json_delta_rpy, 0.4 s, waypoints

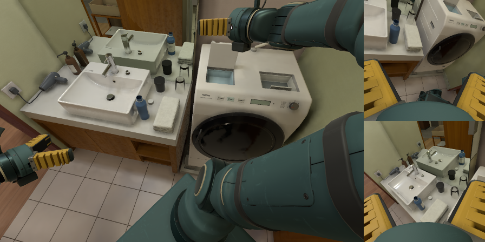R 338 -446 1213, 95 -9 -30, -14 -98 -14, 87. L 440 47 1019, 14 -88 -45, -93 -27 25, 87. Camera 62 -50 1431, 41 -40 -82, -69 -72 0

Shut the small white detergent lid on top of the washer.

{"right": {"position": {"x": 0.3, "y": -0.2, "z": -20.8}}, "left": {"position": {"x": 0.2, "y": 0.0, "z": -21.3}}}
